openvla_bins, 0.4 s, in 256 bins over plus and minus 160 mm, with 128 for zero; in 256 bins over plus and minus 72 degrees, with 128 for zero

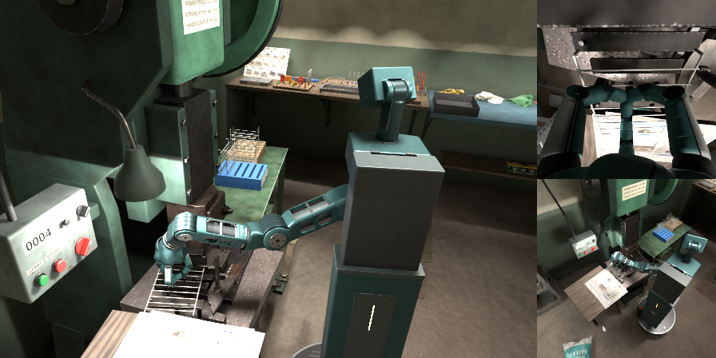R -297 320 1214, -3 89 46, 85 26 -45, 1, tips 0 -8 136, 7 4 137, -9 5 137. Base. Camera 1754, 3 -88 -47

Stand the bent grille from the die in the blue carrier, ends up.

132 119 85 104 131 135 0 128 128 128 128 128 128 128 128 128 128 128 128
